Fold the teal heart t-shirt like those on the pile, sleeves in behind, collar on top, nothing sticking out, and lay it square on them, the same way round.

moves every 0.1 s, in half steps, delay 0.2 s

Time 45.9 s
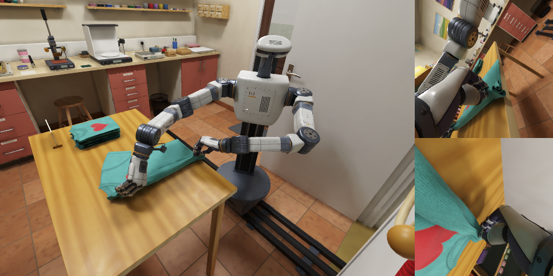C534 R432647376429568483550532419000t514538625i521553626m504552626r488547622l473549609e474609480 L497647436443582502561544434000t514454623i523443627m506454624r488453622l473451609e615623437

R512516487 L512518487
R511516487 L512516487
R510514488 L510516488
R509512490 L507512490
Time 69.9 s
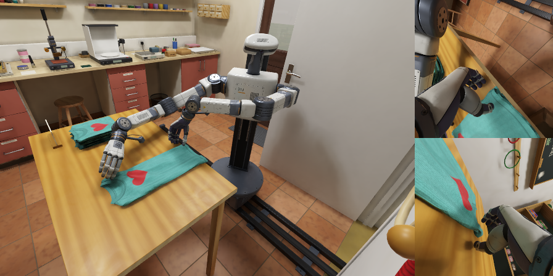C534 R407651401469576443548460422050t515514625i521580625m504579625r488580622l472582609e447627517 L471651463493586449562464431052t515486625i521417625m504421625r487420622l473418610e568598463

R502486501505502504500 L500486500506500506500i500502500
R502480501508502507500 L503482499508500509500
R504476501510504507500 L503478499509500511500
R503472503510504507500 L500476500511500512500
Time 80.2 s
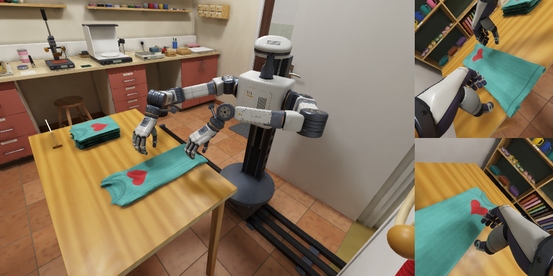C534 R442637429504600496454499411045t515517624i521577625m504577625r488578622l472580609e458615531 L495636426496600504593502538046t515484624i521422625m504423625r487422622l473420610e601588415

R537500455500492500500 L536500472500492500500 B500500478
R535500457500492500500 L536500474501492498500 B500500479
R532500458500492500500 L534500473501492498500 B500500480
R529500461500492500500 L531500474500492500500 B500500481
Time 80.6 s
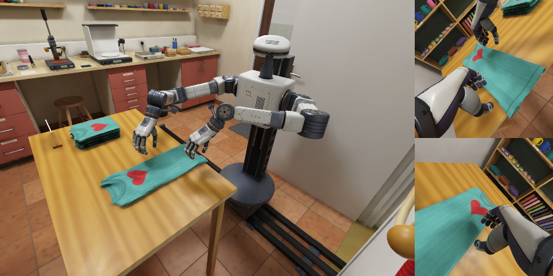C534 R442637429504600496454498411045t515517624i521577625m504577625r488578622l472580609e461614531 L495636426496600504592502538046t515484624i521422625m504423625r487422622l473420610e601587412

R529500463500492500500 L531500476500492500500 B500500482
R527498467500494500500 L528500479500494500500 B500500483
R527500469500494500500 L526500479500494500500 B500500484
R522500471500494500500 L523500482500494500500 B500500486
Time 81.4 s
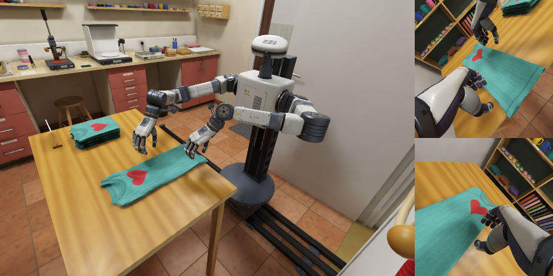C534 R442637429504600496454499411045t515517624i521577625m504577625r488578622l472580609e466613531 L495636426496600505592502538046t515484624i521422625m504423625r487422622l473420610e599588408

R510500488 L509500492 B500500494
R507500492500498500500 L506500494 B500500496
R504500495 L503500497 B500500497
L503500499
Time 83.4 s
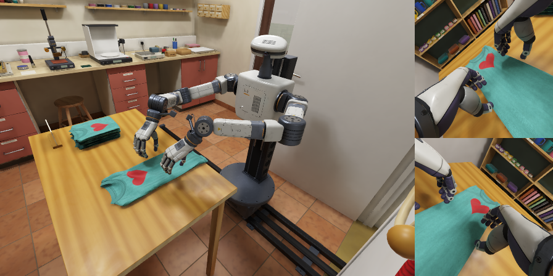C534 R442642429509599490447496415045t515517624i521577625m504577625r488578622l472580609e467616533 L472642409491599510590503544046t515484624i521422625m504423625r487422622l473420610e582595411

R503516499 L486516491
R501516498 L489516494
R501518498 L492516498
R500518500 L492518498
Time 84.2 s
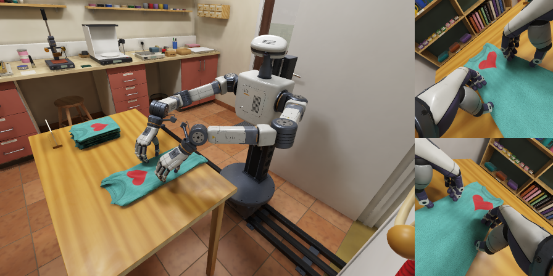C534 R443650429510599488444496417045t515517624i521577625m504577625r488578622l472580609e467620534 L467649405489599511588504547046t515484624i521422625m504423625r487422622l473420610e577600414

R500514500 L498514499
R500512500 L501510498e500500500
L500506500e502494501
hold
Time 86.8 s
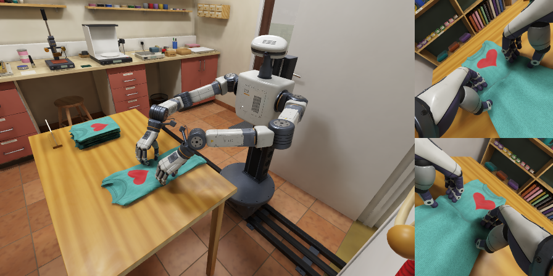C534 R442654428511599487445495417034t516521624i521570625m504570625r488568622l472570609e468623533 L465653404489599511588504547032t515477624i521430626m504432625r487431622l473425610e575602415

R493506496t500505500i500495500m500496500r500494500l500495500 L496506494t500496500m500505500r500506500l500504500
R493506496t500506500i500495500m500496500r500494500l500495500 L496506494t500495500i500506500m500505500r500506500l500505500
R493506496t500506500i500495500m500496500r500494499l500495500 L496506494t499495500i500507500m500505500r500506500l500505500
R494506494t499506500i500495500m500496501r500494499l500495500 L496506494t499495500i500507500m500505500r500506500l500506500
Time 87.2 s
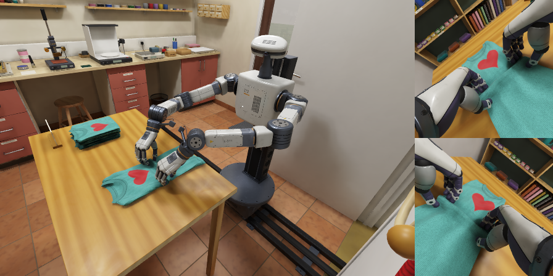C534 R442654427511599487444495417024t515525625i521565625m504565625r488561622l472564609e469623533 L464653404489599511588504547022t516475624i521437626m504438625r487438622l472429610e574602415

R496506494t499506500i500495500m500496501r500494500l500495500 L496506494t499495500i500507500m500505500r500506500l500506500
R495506496t499506499i500495500m500496500l500495500 L496506494t499494500i500508499m500505500r500506500l500506500
R495506496t500507500i500494500m500495500r500495500l500495500 L496506494t500493500i500508499m500505500r500506499l500506500
R495506496t500507500i500494500m500495500r500495500l500495500 L496506494t500493499i500508498m500505500r500506499l500506499
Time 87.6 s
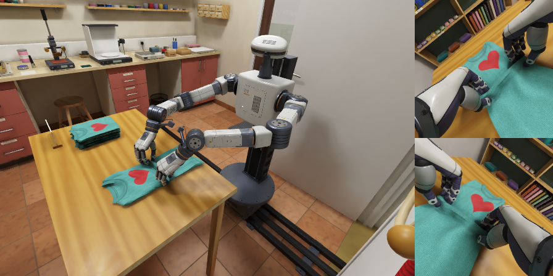C534 R441654426510599487445495417013t515531625i521559626m504560625r488553622l472558609e469622531 L464653403489599511588504547012t515470625i521444626m504443625r487445622l472436610e573602416

Rt499507499i500493499m500495500l500495500 Lt500491499m500506500l500506499
Rt499506499i500492499m500494500l500496500 Lt499496499m500506500l500506500
Rt499504499i500492498m500494500 Lt500487496i499506498m500503498l501507500
Ri500497499 Lt502470488i498515493m501508495
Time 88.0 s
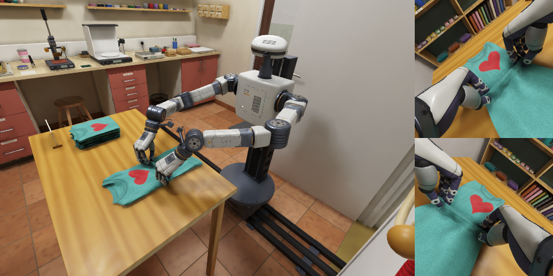C534 R440653425510599487445495417005t516534626i521554626m504556626r487548622l472552609e470622531 L463653402489599511588505547004t516468626i521449626m504448626r487453621l472444609e572603416

Rt501523493i498489496m501494497 Lt505457479i497523489m501511493
R497510501t503538483i497482492m501491494 Lt505455476i497525487m501512493l500501500
Rt506549473i497475487m501487492
Lm501513493
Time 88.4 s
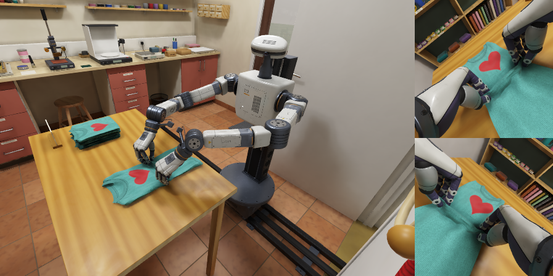C534 R440653425510599487445495417003t515533626i521551626m504552627r487547622l472549609e470622530 L463653402489599511588505547001t516465625i521449626m505449626r487453621l473451609e572603416

Ri496475487m502488493
Rt506547474i496474487m504488494
R497506501
R498500499m501487493 L499500496
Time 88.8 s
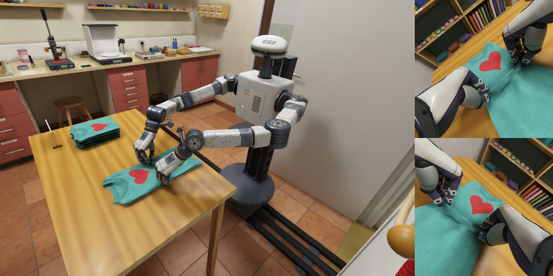C534 R440653425510599487445495417001t515535626i521552626m501552625r488547622l472549609e470622530 L463653402489599511588505547000t516465625i521449626m503450625r487453621l472451609e572603416

R497494497 L499492496
R497488497m501486493 L497486495
R496482499499500502500t506547474 L497482495499500502500i496526486
R496478499497500503500 L497478495499500504500
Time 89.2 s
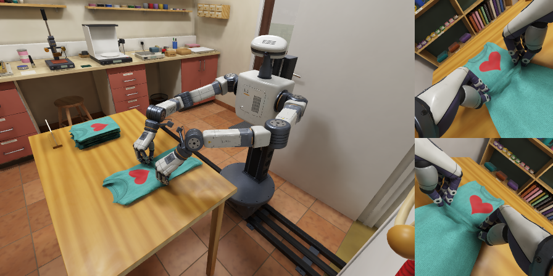C534 R440653425510599487444495417001t516536626i522552626m501552626r488547622l472549609e470621530 L463653402489599511588504547000t516465625i521449626m502450625r487453621l472451609e572602416

R495476496494500504500 L496476494496500507500
R493478496494500504500 L494478494496500507500
R492478493494500504500 L494480494496500507500
R490480493494500504500 L492480491496500507500
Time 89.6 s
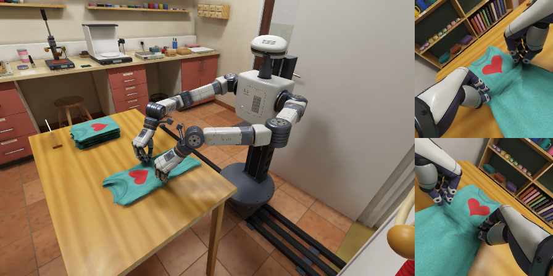C534 R439649425508599485445492417001t516536626i522552626m504553626r488547622l472549609e469620530 L462648401486599510588507547000t516465625i522449626m502450625r487453621l472451609e572601416

R490480493494500504500 L491480489494500504500
R490482493494500504500e497488501 L491482489494500504500
R490486493494500504500 L490484491496500505500
R490488493496500505500 L492488491498500506500
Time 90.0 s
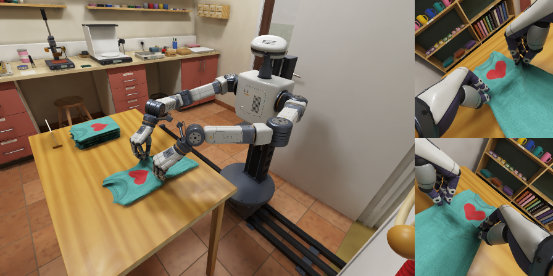C534 R437644423505598481445487418001t516536626i522552626m504553626r488547622l472549609e469618530 L460644399482598507587513547000t516465625i522449626m502450625r487453621l472451609e573600416

R494490494497500503500 L494490494497500503500
R497494497
L499498497499500502500
Rm501485492
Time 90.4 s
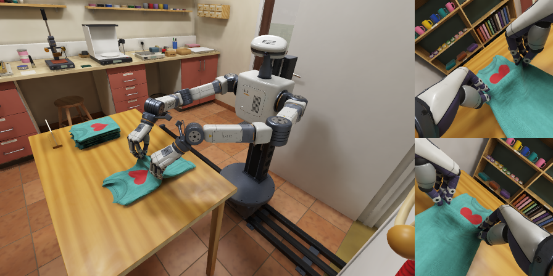C534 R435641421502598478445483418001t516536626i522552626m504553626r488547622l472549609e469616530 L458641397479598504587517546000t516464625i522449626m502450626r487453621l472451609e572599416

hold
hold
hold
R497494497497500503500 L497494497497500501500
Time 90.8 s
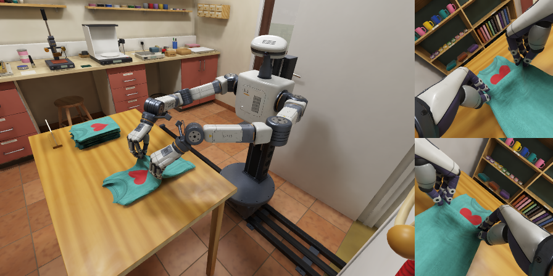C534 R435641421502598478445483418001t517536626i522552626m506553626r488547622l472549609e469616530 L458641397478597504587518546000t516464625i522449626m502450626r487453621l472451609e572599416

R494488494494500504500 L494488494496500505500
R490484493494500506500 L490484493496500507500
R490482493494500506500 L490482491493498508500
R490480491492500506500 L490480491493498508500e502488501
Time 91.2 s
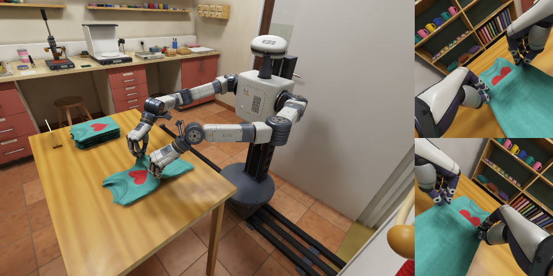C534 R434640420500597476446479419001t517536626i522552626m506553626r488547622l472549609e469616530 L457639396476597502586520546000t516464625i522449626m502450626r487453621l472451609e572599416

R488480490491502508500 L489480488493500508500e499488502
R489478488491502510500 L487480488493500510500
R489476488489500509500 L487478488492500512500
R487476488489500509500 L487476488492500512500
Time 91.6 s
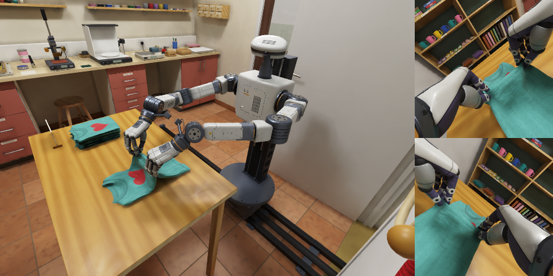C534 R431635418494595470446472420001t517536626i522552626m506554627r488547622l472549609e469616529 L454635394470595498585528545000t516464625i522448626m502450626r487453621l472451609e572597417

R485474489489500509500 L487472488492498512500t505457476
R485474487489502509500 L485472487490498512500
R485472487488502511500 L485472487490500512500
R485472487488500511500 L483472486489500513500
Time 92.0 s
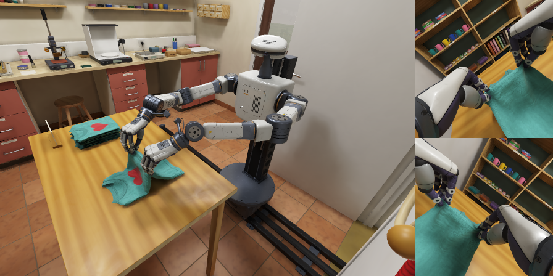C534 R428630415488592463449462423001t517537626i522552626m506554627r488547622l472549609e469615529 L451630391462592492581538544000t516464625i522448626m502450626r487453621l472451609e572597417

R485470487488500511500 L484472484489498513500
R485470487488502511500 L484470484489498513500
R484470484486502512500 L486470485489498513500
R484470484486502512500 L486470485491498514500
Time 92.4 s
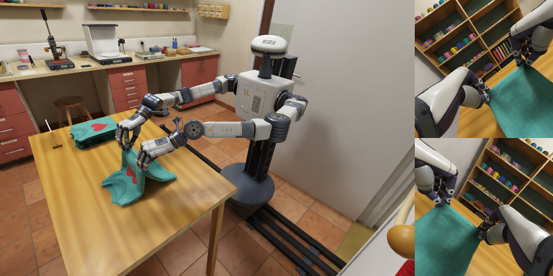C534 R425624412482588456451453427001t517537626i522553626m506554627r488547622l472549609e469614528 L448624388454588485578547542000t516464625i522448626m502450626r487453621l472451609e570596418

R483470486486502510500 L484472484491498514500
R483470486486502510500 L482470484489500515500
R484470484486502512500 L484470484489498515500
R486470485488502513500 L486470485489498513500
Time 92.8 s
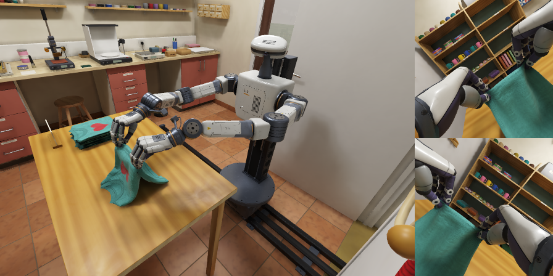C534 R421617409473580447455441433001t517537626i522553626m506554627r488547622l472549609e470613526 L443617384445581478571559538000t516464625i522448626m502450626r487453621l472451609e569596419

R485470487488502511500 L486470485489498513500
R485468487486502510500 L485468487489498513500
R485468487486502510500 L485470487489498513500
R485468487488502511500 L485468487491498514500
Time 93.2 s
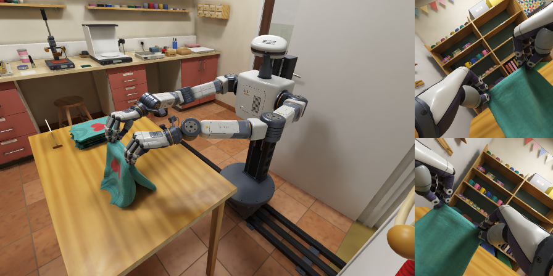C534 R417610405466573441459431440001t517537626i522553626m506554627r488547622l472549609e472612524 L440610381437573472564569534000t516463625i522448626m502450626r487453621l472451609e567597420

R487468488488502511500 L485468487491498514500
R489468488488504511500 L487466489490496512500
R488466490488504511500 L489468488490496512500
R490466491489504509500 L490468491492496512500
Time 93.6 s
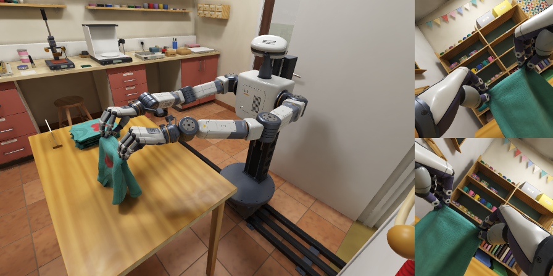C534 R414603402459564435464423447001t517537625i522553626m506554627r488547622l472549609e474610520 L437603378431564466557577530000t516463625i522448626m502450626r487453621l472451609e563599423

R492468493491504510500 L492468491493496510500
R494468494491502508500 L493466496493498508500
R495468496494502504500 L497466497496498507500
R497468497495502503500 L497468497496498507500
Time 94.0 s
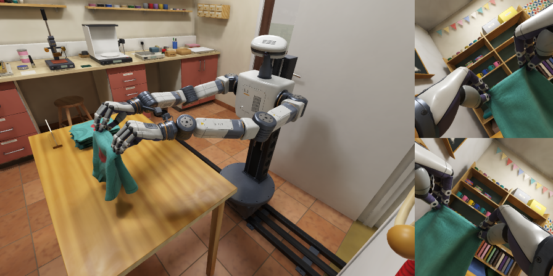C534 R412596400453556432469417453001t517538625i522553626m506554627r488547622l472549609e477608517 L434596376428557461550582527000t516463625i522448626m502450626r487453621l472451609e559601426

R499470497495500503500 L499470497
R498474499495500503500 L499472497499500504500
R497478501 L500476500499500504500
R500484500 L500488500
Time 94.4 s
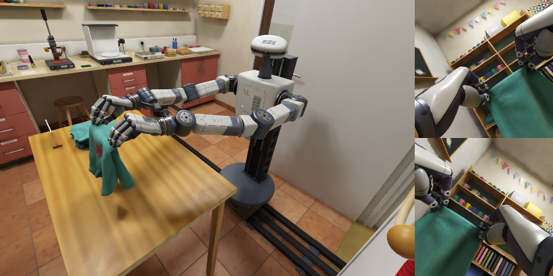C534 R411589400452553430470415457001t517538625i522553627m506554627r488547622l472549609e479604514 L434589375426553459546585526000t516463625i522448626m502450626r487453621l472451609e557599428

hold
hold
hold
hold
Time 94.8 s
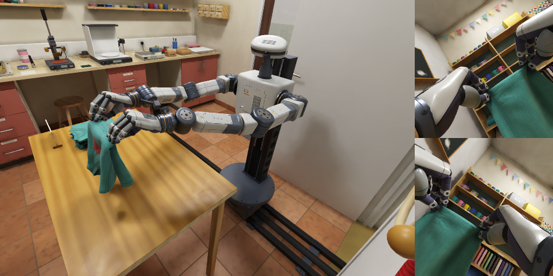C534 R411586400451552430470414457001t517538625i522553627m506554627r488547622l472549609e479603514 L434587375425552458545586525000t516463625i522448626m502450626r487453621l472451609e557598429

hold
hold
hold
hold
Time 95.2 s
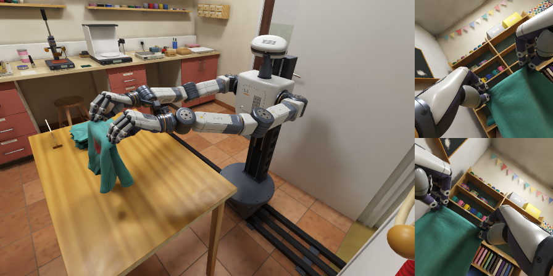C534 R411586400451552430470414457001t517538625i522553627m506554627r488547622l472549609e479603514 L434587375425552458545586525000t516463625i522448626m502450626r487453621l472451609e557598429

hold
hold
hold
hold
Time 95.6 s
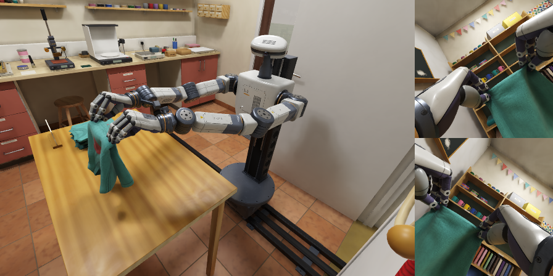C534 R411586400451552430470415457001t517538625i522553627m506554627r488547622l472549609e479603514 L434587375425552459545586525000t516463625i522448626m502450626r487453621l472451609e557598429

hold
L500498500
hold
hold
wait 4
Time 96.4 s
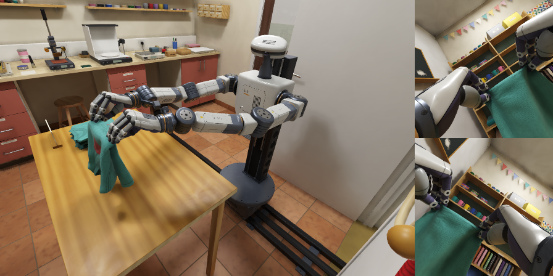C534 R411586400451552430470415457001t517538625i523553627m506554627r488547622l472549609e479603514 L434586375425552459545586525000t516463625i522448626m502450626r487453621l472451609e557598429

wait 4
B500497500
B500490500
B500481500
B500471500
L496500505 B500462500
B500454500
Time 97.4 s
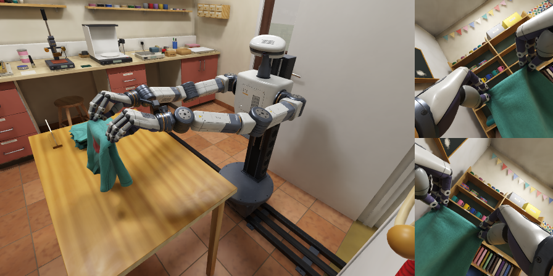C534 R409586402451552430471415457001t517538625i523553627m506554627r488547622l472549609e477603517 L432586378425552459545586525000t516463625i522448626m502450626r487453621l472451609e554598432

B500448500
B500443500
B500438500
B500434499
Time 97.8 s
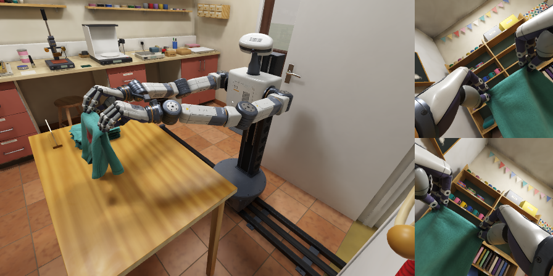C534 R396586417451552430470415457001t517538625i523553627m506554627r488547622l472549609e464603531 L418587392425552459545586525000t516463625i522448626m502450626r487453621l472451609e541598446

B500431499
B500430500
B500430500
B501432500
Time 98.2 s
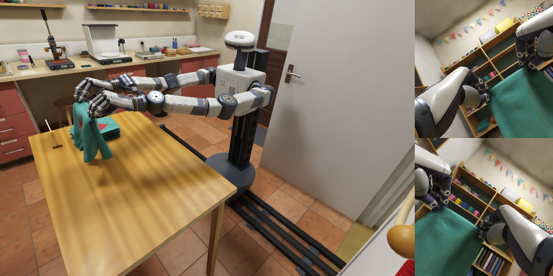C534 R376586438451552430470415457001t517538625i523553627m506554627r488547622l472549609e445603552 L399587413425552459545586525000t516463625i522448626m502450626r487453621l472451609e522598467

B501435500
B500439500
B500443500
B500449500
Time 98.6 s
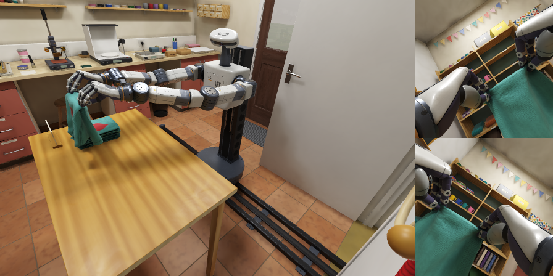C534 R356587460451552430470415458001t517538625i523553627m506554627r488547622l472549609e425603574 L379587435425552459545586525000t516463625i522448626m502450626r487453621l472451609e502598489

B500456500
B500464500
B500472500
B500481500
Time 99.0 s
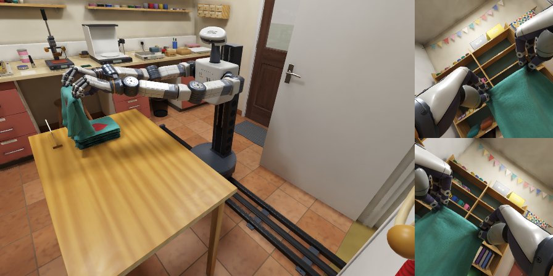C534 R342586475451552430470414458001t517538625i523553627m506554627r488547622l472549609e410603591 L365586451425552459545586525000t516463625i522448626m502450626r487453621l472451609e487598506

B500491499
hold
hold
hold
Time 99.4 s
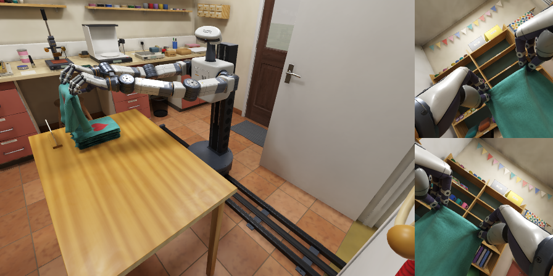C534 R335587484451552430470414458001t517538625i523553627m506554627r488547622l472549609e404603598 L357586459425552459545586525000t516463625i522448626m502450626r487453621l472451609e481598512

hold
Ri495472486
hold
hold
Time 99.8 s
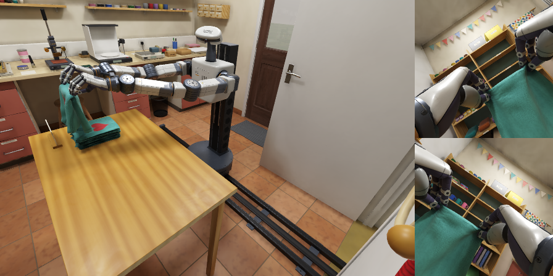C534 R335586483451552430470415458001t517538625i523553627m506554627r488547622l472549609e404603597 L358587459425552459545586525000t516463625i522448626m502450626r487453621l472451609e481598512

hold
hold
hold
hold
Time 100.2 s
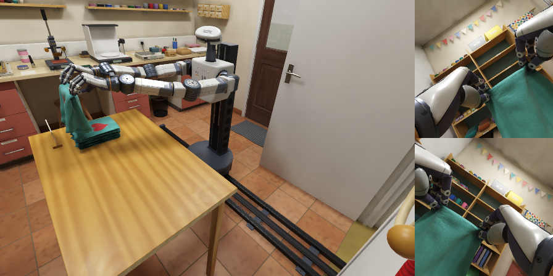C534 R335586483451552430470415458001t517538625i523553627m506554627r488547622l472549609e404603597 L358587459425552459545586525000t516463625i522448626m502450626r487453621l472451609e481598512

hold
hold
hold
hold
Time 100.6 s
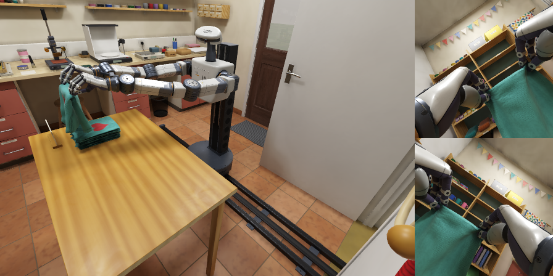C534 R335586483451552430470415458001t517538625i523553627m506554627r488547622l472549609e404603597 L358587459425552459545586525000t516463625i522448626m502450626r487453621l472451609e481598512

hold
hold
hold
hold
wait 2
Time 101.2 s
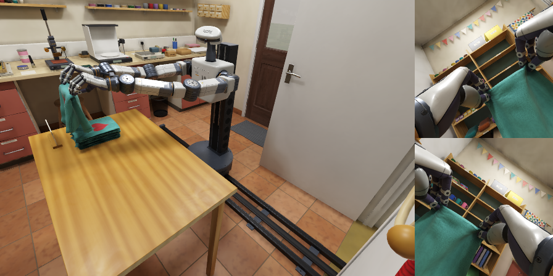C534 R335586483451552430470415458001t517538625i523553627m506554627r488547622l472549609e404603597 L358587459425552459545586525000t516463625i522448626m502450626r487453621l472451609e481598512

hold
R520502515 L518500516
R538500533 L538500533
R545498544 L550500539
R554496549 L554498547
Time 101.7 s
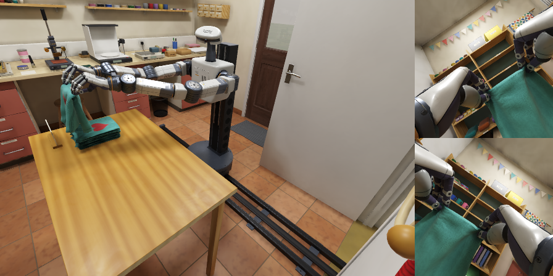C534 R337587484451552430470415457001t517538625i523553627m506554627r488547622l472549609e402606599 L359587460425552459545585525000t516463625i522448626m502450626r487453621l472451609e483599510

R568500562 L569500560e572530454
R568500562 L569500560e572522460
R543500537 L543500537
hold
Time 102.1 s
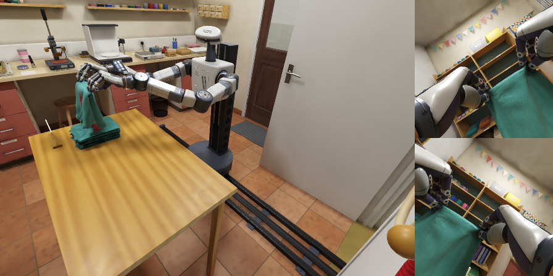C534 R350587497451552430470414458001t517538625i523553627m506554627r488547622l472549609e396621611 L373587472425551458545586525000t516463625i522448626m502450626r487453621l472451609e498607499

hold
hold
hold
L501498503
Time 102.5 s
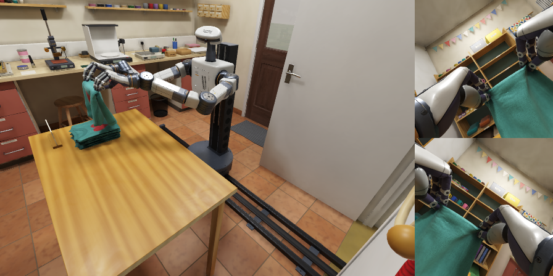C534 R353587499451552430470415458001t517538625i523553627m506554627r488547622l472549609e395625614 L376587475425552459545586525000t516463625i522448626m502450626r487453621l472451609e503609496

R502496501
L500500500
hold
hold
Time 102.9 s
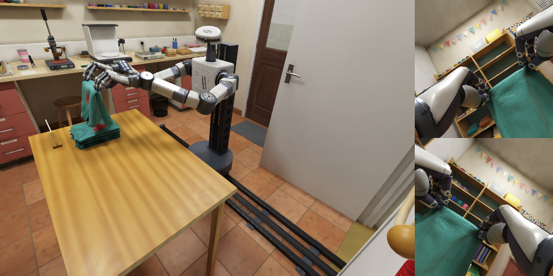C534 R354586499451552430470415458001t517538625i523553627m506554627r488547622l472549609e395625614 L376587475425552459545586525000t516463625i522448626m502450626r487453621l472451609e503609496

L500498500
hold
hold
hold
